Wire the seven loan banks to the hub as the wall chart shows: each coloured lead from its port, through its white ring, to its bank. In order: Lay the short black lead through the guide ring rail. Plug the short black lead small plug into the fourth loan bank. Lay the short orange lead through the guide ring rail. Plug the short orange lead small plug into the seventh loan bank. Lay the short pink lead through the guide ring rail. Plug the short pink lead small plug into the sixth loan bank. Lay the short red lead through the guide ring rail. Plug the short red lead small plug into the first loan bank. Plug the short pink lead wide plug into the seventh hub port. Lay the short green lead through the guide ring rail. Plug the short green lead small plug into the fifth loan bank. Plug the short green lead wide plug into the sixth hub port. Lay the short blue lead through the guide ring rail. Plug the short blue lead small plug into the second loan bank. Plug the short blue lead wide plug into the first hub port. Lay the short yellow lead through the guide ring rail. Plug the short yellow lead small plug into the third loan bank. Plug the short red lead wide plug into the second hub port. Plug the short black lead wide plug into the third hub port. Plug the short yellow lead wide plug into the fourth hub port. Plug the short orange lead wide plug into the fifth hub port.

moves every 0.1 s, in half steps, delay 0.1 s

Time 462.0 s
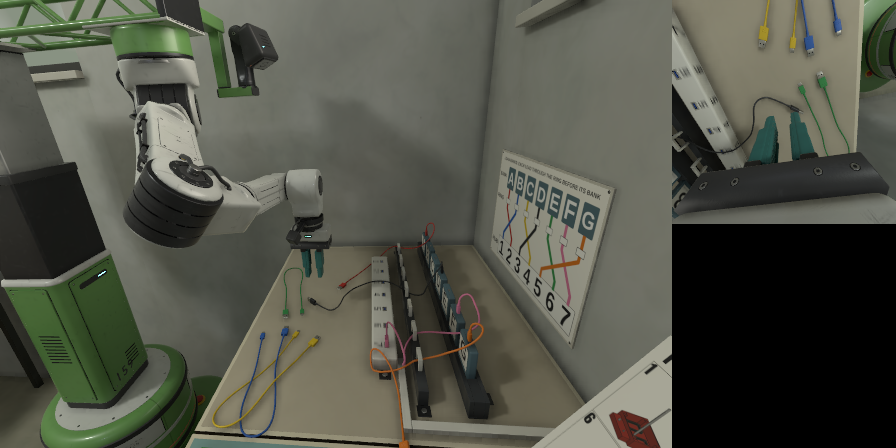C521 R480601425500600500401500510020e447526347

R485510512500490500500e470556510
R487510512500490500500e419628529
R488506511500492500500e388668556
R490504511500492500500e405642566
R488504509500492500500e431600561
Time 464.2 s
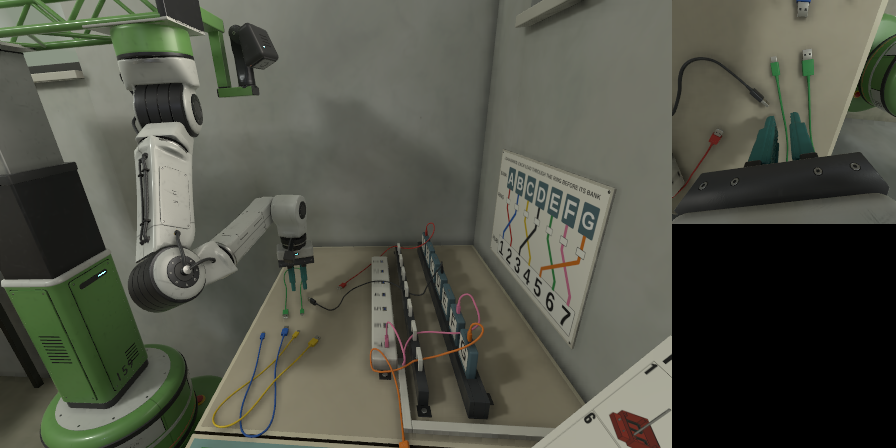C521 R467620439500600500402500482012e424565366

R501536504500502500500
R501538504
R500528502
R500514500
hold
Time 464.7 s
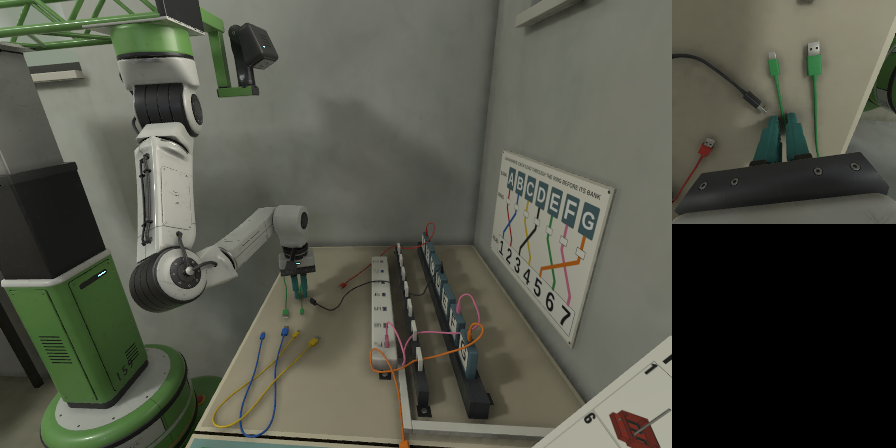C521 R468627440500600500401500483012e424565367

hold
hold
hold
R498500500500500500488
hold
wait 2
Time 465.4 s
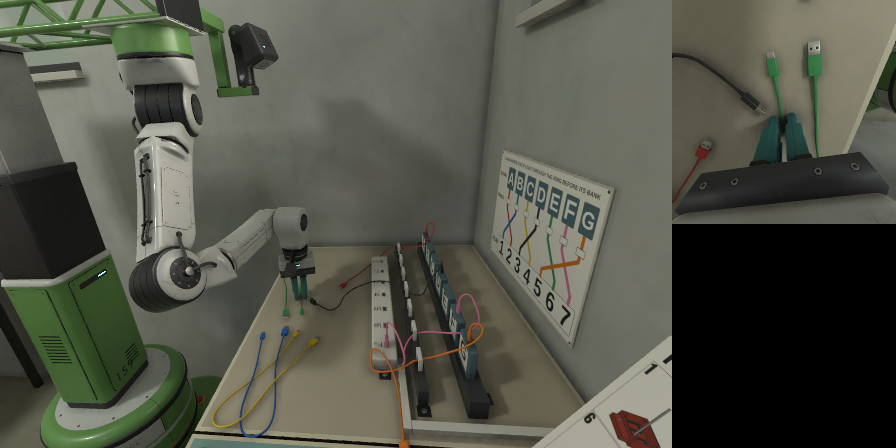C521 R467628440500600500401500483012e424565367

hold
hold
hold
hold
R502470500500494500500e503498497
R507438496500486498500e514488490
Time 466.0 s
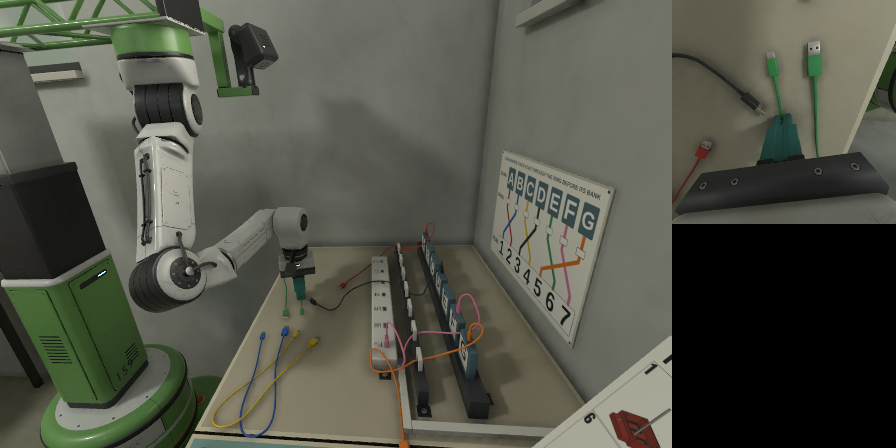C521 R467627440500600500401500483002e424565367

R518416483496466499500e540468477
R527412470493446498500e557450467
R533426467493444498500
R531448469495454497500
R532460473495458497500e504488491
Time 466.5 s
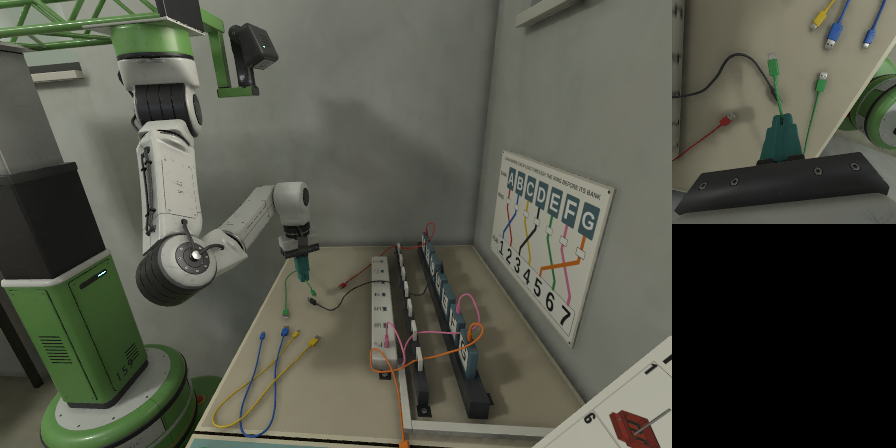C521 R473607434502600496414500448002e436554359

R541470460495452497500e472512503
R559484441495442495500e482482480
R574500425494434493500e504436451
R583508421496430491500e511416446
R580516428498436492500e507426457
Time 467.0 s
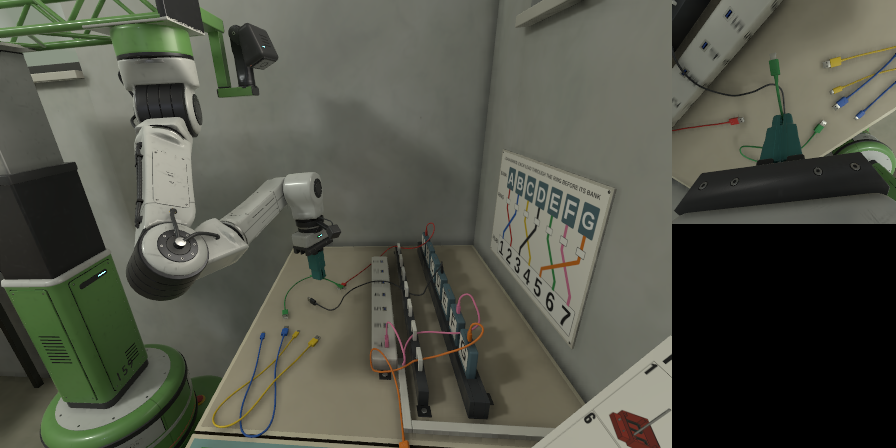C521 R488603420508599495450500413002e434544352

R574524442498448492500
R562532461499462494500
R552536478499476496500
R545538489501486498500
R542540495501488498500
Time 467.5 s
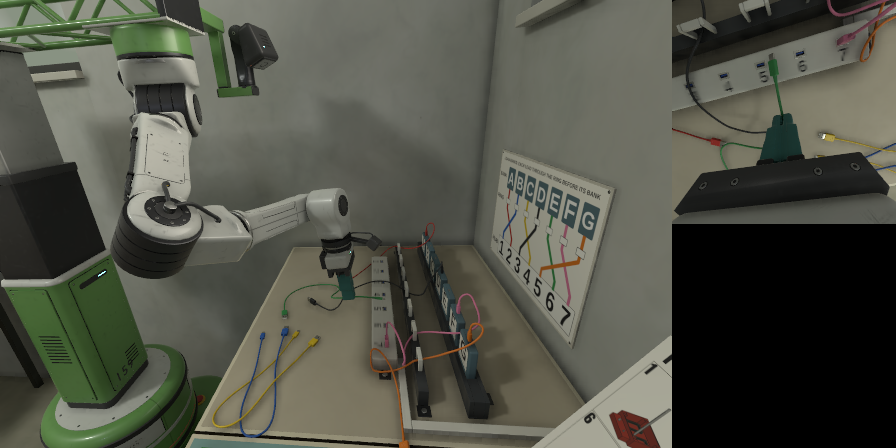C521 R505611408514599497485500401002e439537349

R532532496500492498500
hold
hold
hold
R500500500
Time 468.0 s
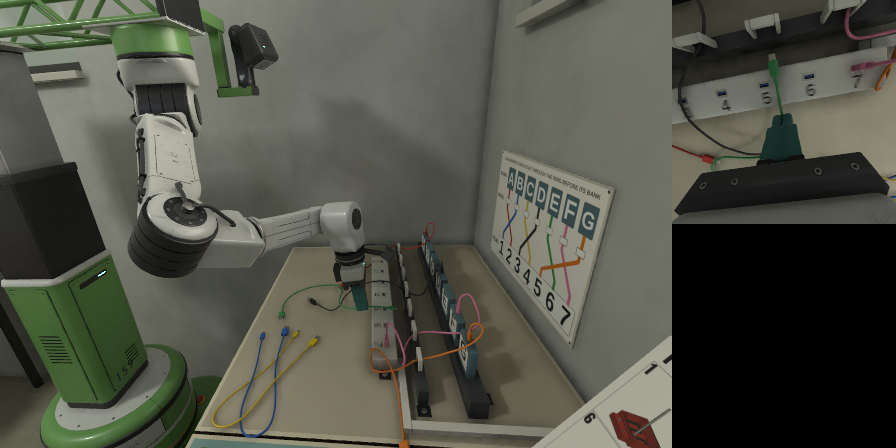C521 R510616408515599498489500401002e441538350

hold
hold
R517500502
R535500501
R545500499
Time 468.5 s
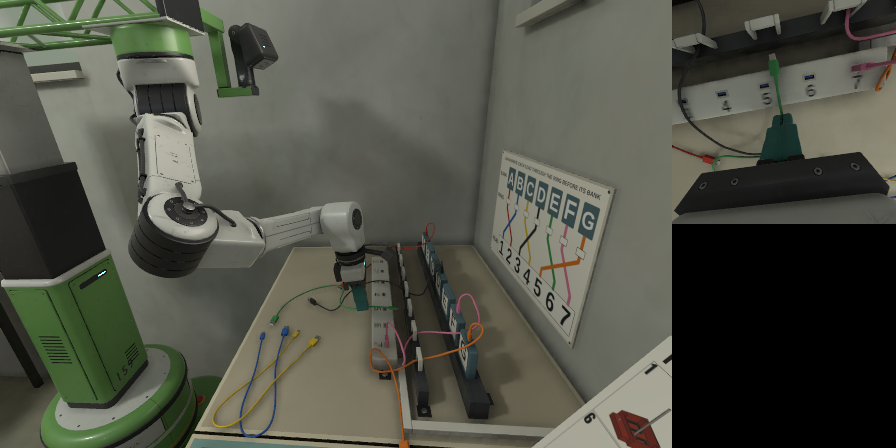C521 R512616408515599498489500401002e444538352

R547498496
R545500497500500498500
R545500497499500496500
R544502495500500492500
R544504495499500488500
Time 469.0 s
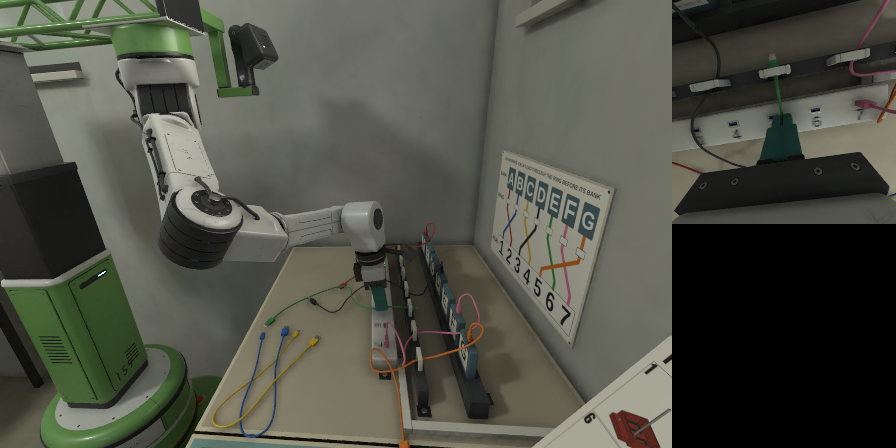C521 R524616407517599498489500401002e451537355

R544506493498500484500
R542506493498500484500
R526504497499500490500
hold
R500498500
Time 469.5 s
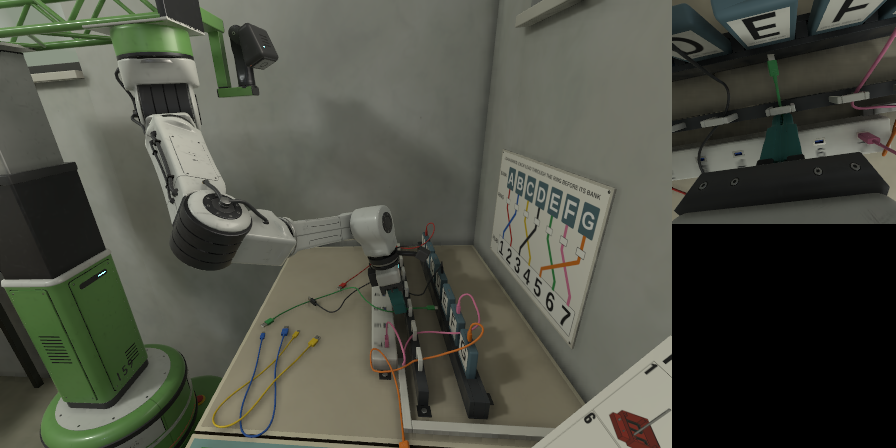C521 R533618405527596497489500401002e452540357

hold
hold
hold
hold
R500500500500498500520
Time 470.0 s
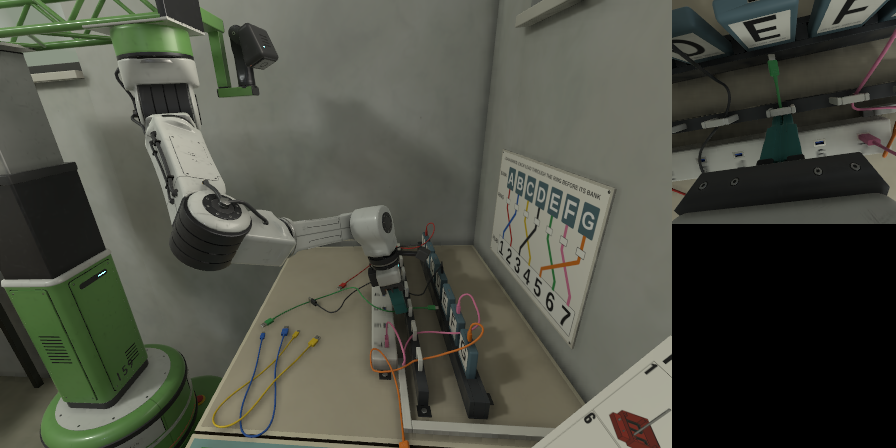C521 R533617405527596497489500401002e452540356

hold
hold
hold
hold
R500498500
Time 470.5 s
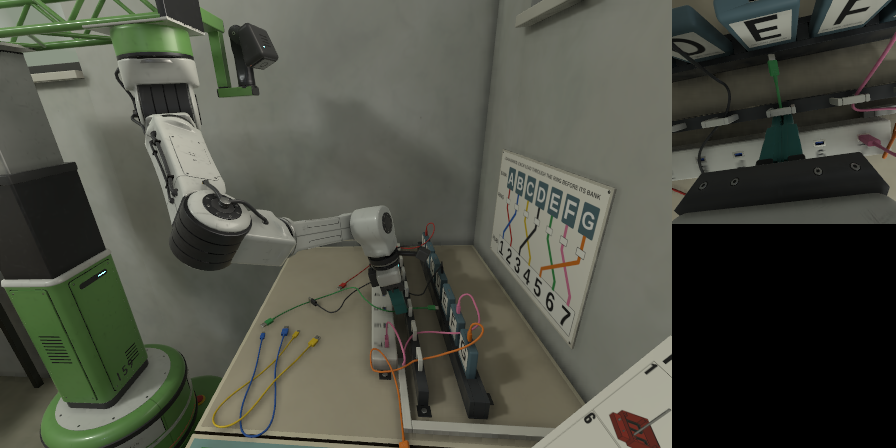C521 R533618405527596497490500401007e452539356

hold
hold
hold
hold
R498494500500502500500
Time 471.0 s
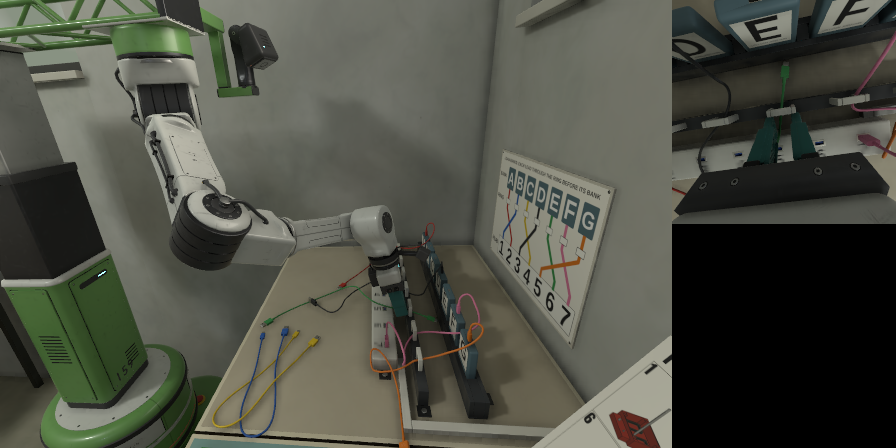C521 R533617405527596497490500401022e452539356

R496464501500506500500
R494434500501514504500
R507444496503534512500
R522474498505554519500
R532494498508566523500
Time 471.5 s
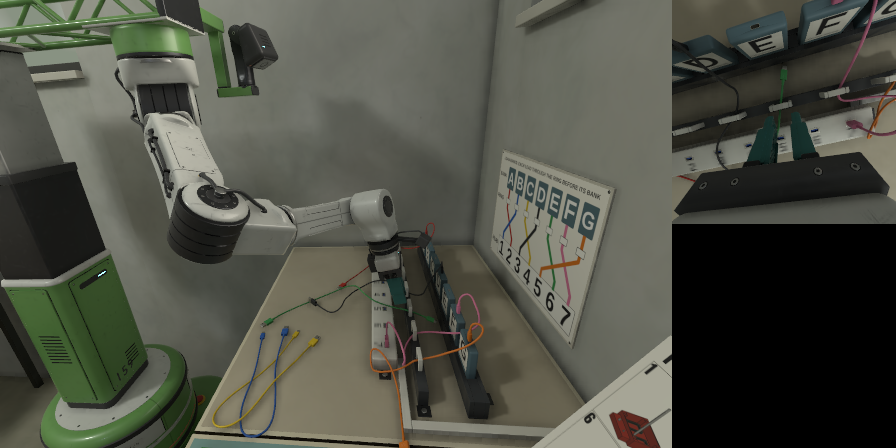C521 R534608405521598494472501404022e457536357

R534496497512568522500
R534498495514568521500
R530498496515564519500
R518500497509540510500
R508498498503516503500
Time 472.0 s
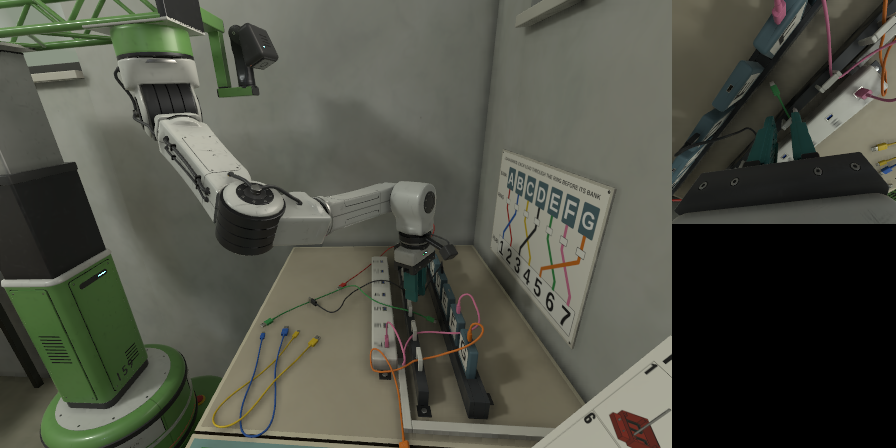C521 R542607404500600500424500435022e466539366

hold
R500498500
hold
R500500498500516500518
R501500498499544502500
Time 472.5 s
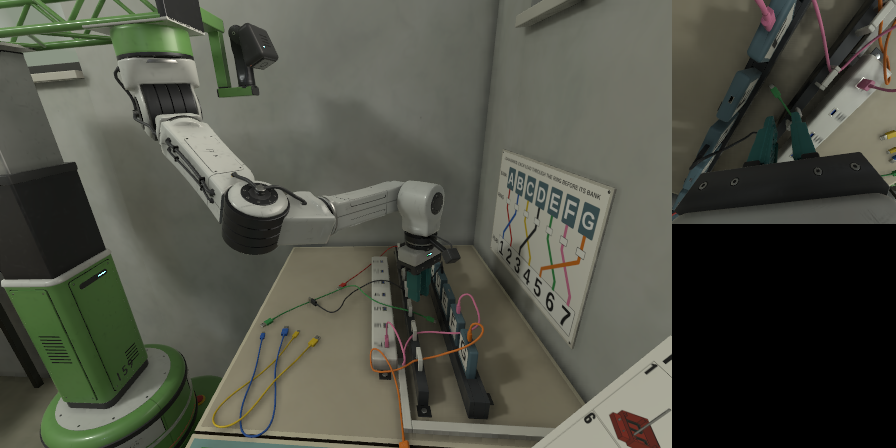C521 R543607404500600500419500441022e466539366

R503500497499566502500
R503500497499574502500
R503498495499576502500
R503498495501574504500
R503498495501574504500e501514512
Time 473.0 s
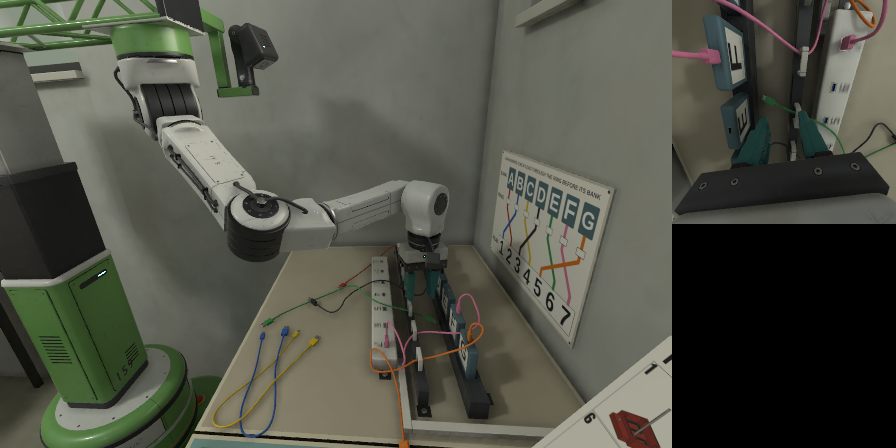C521 R543607403497600500400497494040e466544369

R503500495501574504500
R503498497500576502500
R503500497500576502500
R503498495501574504500
R503500495503574503500e494516510
